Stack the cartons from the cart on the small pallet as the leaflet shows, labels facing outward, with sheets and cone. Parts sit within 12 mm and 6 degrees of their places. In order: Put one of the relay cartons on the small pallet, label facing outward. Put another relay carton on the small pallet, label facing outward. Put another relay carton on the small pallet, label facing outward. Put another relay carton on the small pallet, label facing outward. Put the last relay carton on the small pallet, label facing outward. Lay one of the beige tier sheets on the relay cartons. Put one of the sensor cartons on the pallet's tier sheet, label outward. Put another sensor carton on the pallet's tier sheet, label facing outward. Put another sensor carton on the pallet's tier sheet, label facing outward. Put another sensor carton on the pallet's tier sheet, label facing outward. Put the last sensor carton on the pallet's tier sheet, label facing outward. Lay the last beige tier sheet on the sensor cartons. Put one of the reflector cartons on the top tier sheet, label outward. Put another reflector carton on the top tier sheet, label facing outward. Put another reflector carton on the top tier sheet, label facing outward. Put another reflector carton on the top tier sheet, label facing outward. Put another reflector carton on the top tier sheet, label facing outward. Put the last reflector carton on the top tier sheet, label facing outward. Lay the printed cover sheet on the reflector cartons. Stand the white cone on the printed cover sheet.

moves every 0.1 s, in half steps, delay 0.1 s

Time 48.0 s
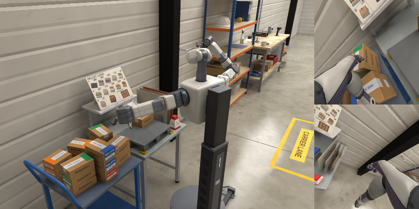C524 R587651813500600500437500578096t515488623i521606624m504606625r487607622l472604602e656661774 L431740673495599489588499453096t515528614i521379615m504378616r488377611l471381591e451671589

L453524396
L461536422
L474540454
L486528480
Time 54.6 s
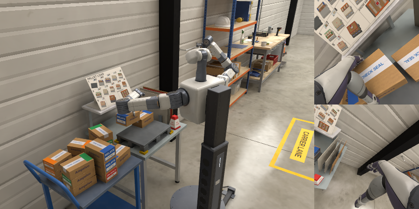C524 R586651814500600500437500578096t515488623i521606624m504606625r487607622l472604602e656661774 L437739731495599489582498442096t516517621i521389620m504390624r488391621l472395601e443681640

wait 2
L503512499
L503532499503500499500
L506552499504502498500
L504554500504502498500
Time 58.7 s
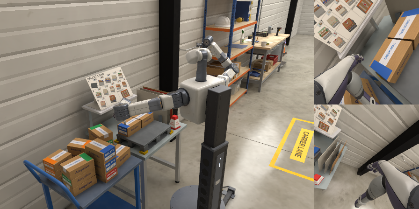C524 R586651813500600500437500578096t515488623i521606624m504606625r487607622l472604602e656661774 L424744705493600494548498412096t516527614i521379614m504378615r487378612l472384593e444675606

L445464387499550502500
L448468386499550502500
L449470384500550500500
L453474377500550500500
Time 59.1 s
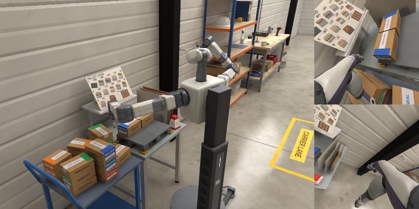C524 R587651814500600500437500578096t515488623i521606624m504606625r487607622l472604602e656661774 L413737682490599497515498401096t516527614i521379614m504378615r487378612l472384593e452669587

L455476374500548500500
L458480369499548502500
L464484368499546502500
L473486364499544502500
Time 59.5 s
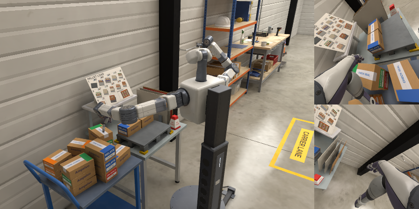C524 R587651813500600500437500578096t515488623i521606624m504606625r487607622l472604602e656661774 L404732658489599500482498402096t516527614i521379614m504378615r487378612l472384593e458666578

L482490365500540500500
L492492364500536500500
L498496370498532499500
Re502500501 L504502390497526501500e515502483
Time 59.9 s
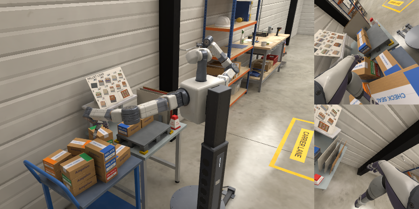C524 R586651814500600500437500578096t515488623i521606624m504606625r487607622l472604602e656661774 L400729631488599505456499410096t516527614i521379614m504378615r487378612l472384593e462664573

L505510416497520501500
L504512451498512499500
hold
hold
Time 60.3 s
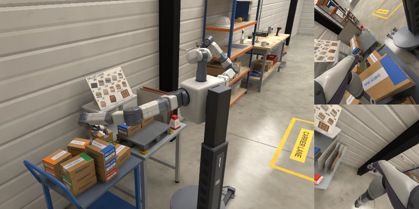C524 R587651813500600500437500578096t515488623i521606624m504606625r487607622l472604602e656661774 L401730614489599507444499417096t516527614i521379614m504378615r487378612l472384593e464664570

L500500500
hold
L500506500
L502528501
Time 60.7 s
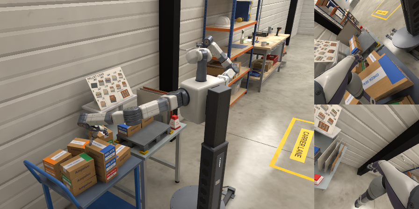C524 R587651814500600500437500578096t515488623i521606624m504606625r487607622l472604602e656661774 L401730613489599506443499418096t516527614i521379614m504378615r487378612l472384593e464664570

L501546503499502502500
L501554503
L502552501
L500546500
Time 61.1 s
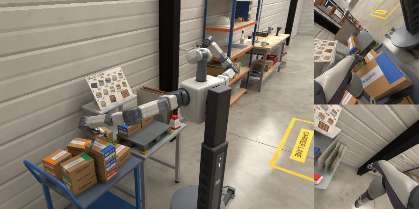C524 R587651814500600500437500578096t515488623i521606624m504606625r487607622l472604602e656661774 L401737614489599505443498418096t516527614i521379614m504378615r487378612l472384593e463665572

L501538498
L500524500
hold
hold
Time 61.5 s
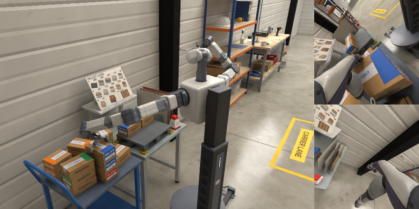C524 R586651814500600500437500578096t515488623i521606624m504606625r487607622l472604602e656661774 L401745614489599506443498418096t516527614i521379614m504378615r487378612l472384593e461666574

Lt499497502i500506504m500505503r500505504l500505505
Lt499495503
Lt500495503i500506504m500504504r500505504l500505504
Li500501500m500504503r500506504l500509506
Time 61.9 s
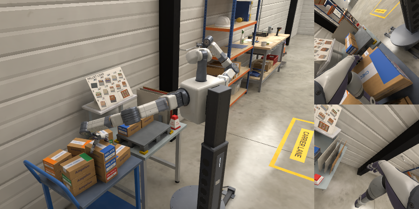C524 R587651814500600500437500578096t515488623i521606624m504606625r487607622l472604602e656661774 L401745614488599506443498418096t515525616i521382617m504382617r487381615l472388597e461666574

Lm500504503r500506504l500508505
Lt500498501m500505503r500507504l500506504
Lt500497502i500499500m500505503r500507503l500505503
Lt500496502i500498499m500505503r500502501l500505503
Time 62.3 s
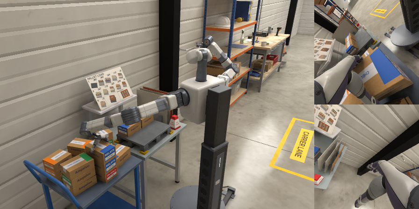C524 R587651814500600500437500578096t515488623i521606624m504606625r487607622l472604602e656661774 L401745614488599506443498418096t515521618i521383617m504386621r487388619l472398604e461666574

Lt500496502m500505503r500501500l500504502
Lt500491503i500504502m500502500r500503501l500493496
Lt500479505i500511504m500506500r500505501
Lt500466505i499517506m500511500r500507502
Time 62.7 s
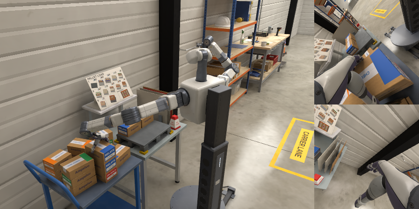C524 R587651814500600500437500578096t515488623i521606624m504606625r487607622l472604602e656661774 L401745614488599506442498418096t515518620i521382617m504389624r487389620l472400605e461666574

Lt501466504i499516505m500513501r501509503
Lt500469504m500514502r501510503
Lr501511503
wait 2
L501498503
L501490503
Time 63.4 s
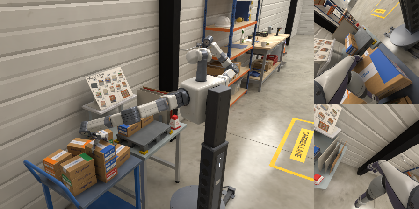C524 R587651814500600500437500578096t515488623i521606624m504606625r487607622l472604602e656661774 L401745613488599505442498418096t515514621i521386618m504388622r487388619l472393600e461666574

L502474504
L505460508
L514454520t496471503i500515505m501515502r501511503
L526452537
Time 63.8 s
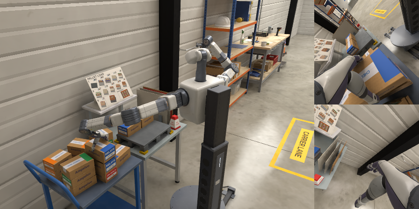C524 R586651813500600500437500578096t515488623i521606624m504606625r487607622l472604602e656661774 L401741614489599505442498418096t518513622i521386618m503387622r487388619l472393600e462665573

L542458558t494472503
L552462579501502498500
L568466596
L577464608
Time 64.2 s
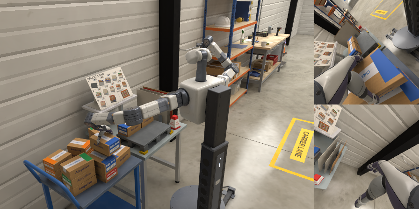C524 R586651813500600500437500578096t515488623i521606624m504606625r487607622l472604602e656661774 L410735626489599505442498419096t517513622i521386618m504387622r487388619l472393600e465663569

L583466610502502501500t494472503i500514505m501516503r501512503
L586468612
L587472610
L587476610t493473503
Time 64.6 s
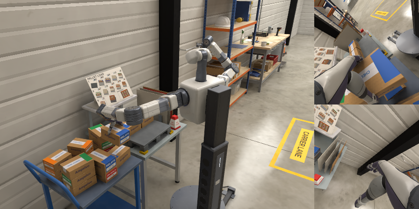C524 R586651814500600500437500578096t515488623i521606624m504606625r487607622l472604602e656661774 L425730648489599505441497419096t516513622i521386618m504387623r487388619l472393600e466662569

L588482608
L588486608501498498500
L590490609r502513504
L590494609
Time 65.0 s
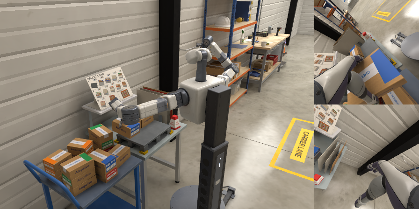C524 R586651814500600500437500578096t515488623i521606624m504606625r487607622l472604602e656661774 L442728669489599505442497419096t515514621i521386618m504388623r487388619l472393600e461664574

L590498609
L588502608t495473503r501515504e448524585
L588508608e449520598
L587512610e452522609
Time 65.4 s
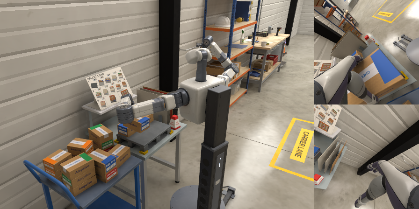C524 R586651814500600500437500578096t515488623i521606624m504606625r487607622l472604602e656661774 L460730691489599505442497419096t514514621i521387619m504388623r488388619l472393600e451669588

L586518609e459528620
L581522609e467532626
L570522604e477526625
L556522596e488524615
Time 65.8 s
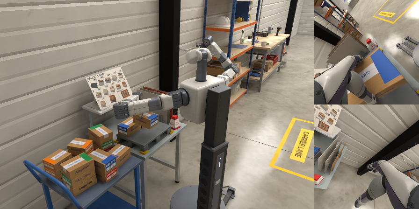C524 R586651814500600500437500578096t515488623i521606624m504606625r487607622l472604602e656661774 L476734713489599505442498419096t514514621i521387619m504388623r487388619l472393600e443675611

L540518576e497522592
L524512557t496474503m501516502r501516504e501514567
L512506531
hold
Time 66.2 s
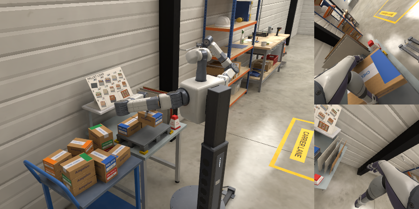C524 R586651814500600500437500578096t515488623i521606624m504606625r487607622l472604602e656661774 L483739727489599505442498419096t515514621i521387619m504388623r487388619l472393600e442679630

hold
hold
hold
hold
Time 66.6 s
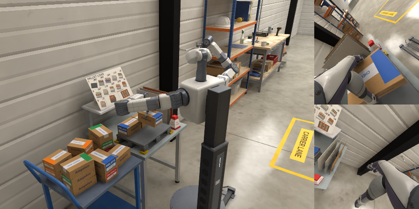C524 R586651814500600500437500578096t515488623i521606624m504606625r487607622l472604602e656661774 L483739728489599505442498419096t515514621i521387619m504388623r487388619l472393600e442679632

L500512500
L498532499t495475503m502516502r501517504
L497552498498500499500
L496556500
L496558500499500497500
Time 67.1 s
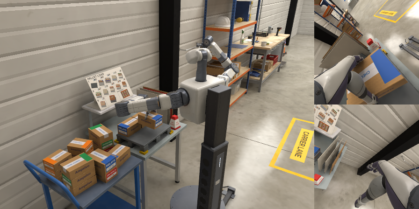C524 R586651814500600500437500578096t515488623i521606624m504606625r487607622l472604602e656661774 L483746728489599505442498418096t515514621i521387619m504388623r487388619l472393600e442682632

L497556501
L498550499
L498542499500500500500
L500530500
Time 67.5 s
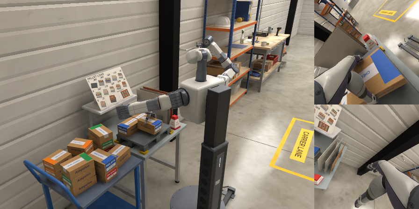C524 R586651814500600500437500578096t515488623i521606624m504606625r487607622l472604602e656661774 L482759728491599504442498419096t515514621i521387619m504388623r487388619l472393600e444688633

L500528500t497482503i499509503m501512502r500513504e502506508
L500514500t499494501i500503501m500504501r500504502
L501504498t500501499i500499499m500499499r500499499l500499499
L501502498t499503498i501497498m500497498r500497498l500497498
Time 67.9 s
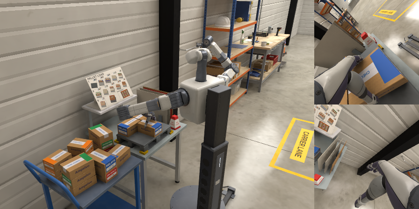C524 R586651814500600500437500578096t515488623i521606624m504606625r487607622l472604602e656661774 L482764728491600505442499419096t516514621i521386618m504387623r487388620l472393600e444690634

Lt498506497i501496497m500495497r501497497l500496497
Lt500510495i500492495m500493494r501492494l500490492
Lt499509495i500494496m500495495r500494495
Lt498505497i500499500m500498497r500496497l499494495
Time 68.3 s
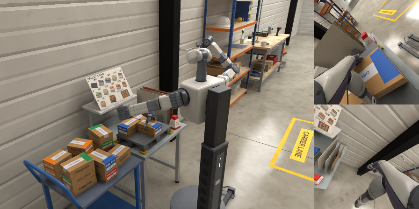C524 R586651814500600500437500578096t515488623i521606624m504606625r487607622l472604602e656661774 L482765728491600504442498418096t514520618i522381615m504382620r488383616l473389598e444690635

Lt500501499i500504503
Li500504503m500501501r500501500
hold
Li500500501
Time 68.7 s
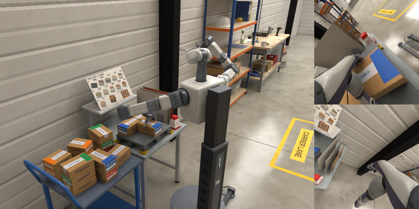C524 R586651814500600500437500578096t515488623i521606624m504606625r487607622l472604602e656661774 L482765728491599504442498418096t514525615i521381615m504380617r488379613l472383593e444690635

hold
hold
L500476500t500503498i500498498m500497498r500497499l500498498
L500450500
L500434500502500501500
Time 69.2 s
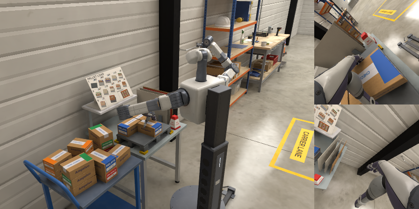C524 R586651814500600500437500578096t515488623i521606624m504606625r487607622l472604602e656661774 L482762728491599504442498419096t515526615i521380615m504379617r488379613l472383592e444690634

L501440498502500504500
L500460500502500504500
hold
hold
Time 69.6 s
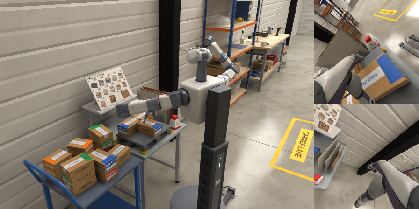C524 R587651813500600500437500578096t515488623i521606624m504606625r487607622l472604602e656661774 L482752728489599506442498418096t515528614i521379614m504378615r488378612l472382591e443685632

hold
hold
hold
R500494500e500494500 L501494498e500492500
R500484500e500484500 L500484500e500482500
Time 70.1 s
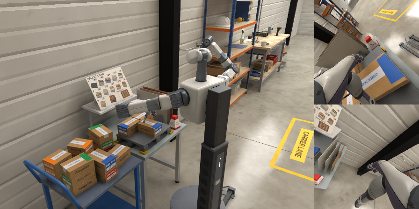C524 R587651814500600500437500578096t515488623i521606624m504606625r487607622l472604602e656661774 L482752728489599506442498419096t515528614i521379614m504378615r488378612l472382591e443685633

R500472500e500470500 L500470500e500468500
R500460500e501460498 L500460500e500460500
R500450500e497452501 L501450498e500454500
R501442498e493450503 L500444500e498450499
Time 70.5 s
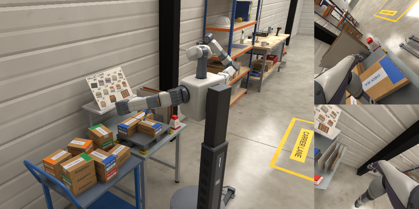C524 R586644814500600500437500578096t515488623i521606624m504606625r487607622l472604602e656656774 L482746728489599506442498419096t515528614i521379614m504378615r488378612l472382591e443680633

R500448500e493454503 L500448500e500452500
R500452500e497454501 L500452500e500452500
R500454500e500454500 L500454500e500454500
R500454500e501454498 L499454502e500454500
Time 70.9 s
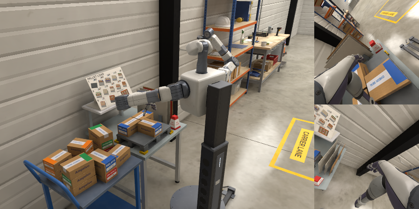C524 R586634814500600500437500578096t515488623i521606624m504606625r487607622l472604602e655646774 L482735728489599506442498419096t515528614i521379614m504378615r488378612l472382591e443670632

R500456500e501456498 L500456500e500456500
R500458500e501458498 L500458500e500458500
R500458500e500458500 L500458500e500458500
R500458500e500458500 L500458500e500458500
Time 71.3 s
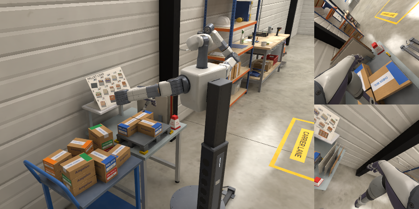C524 R587625814500600500437500578096t515488623i521606624m504606625r487607622l472604602e655637774 L482726728489599506442498419096t515528614i521379614m504378615r488378612l472382591e443661632

R500460500e500458500 L500458500e500458500
R500458500e500458500 L500458500e500458500
R500462500e501460498 L500460500e500460500
R500460500e500460500 L500460500e500460500
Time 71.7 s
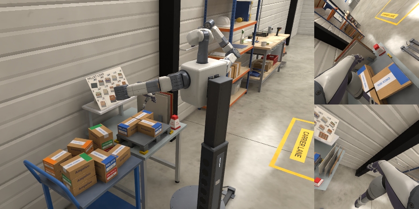C524 R587617814500600500437500578096t515488623i521606624m504606625r487607622l472604602e655629774 L482718728489599506442498419096t515528614i521379614m504378615r488378612l472382591e443653632

R500462500e500462500 L500462500e500460500
R500460500e500460500 L500460500e500460500
R500460500e500460500 L500460500e500460500
R500460500e500460500 L500462500e500462500
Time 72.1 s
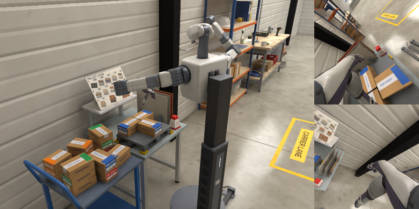C524 R586609814500600500437500578096t515488623i521606624m504606625r487607622l472604602e655621774 L482710728489599506442498418096t515528614i521379614m504378615r488378612l472382591e443645632

R500464500e503462499 L500464500e500462500
R500474500e508464495 L500474500e502466501
R500486500e508478495 L500484500e502478501
Le501488503
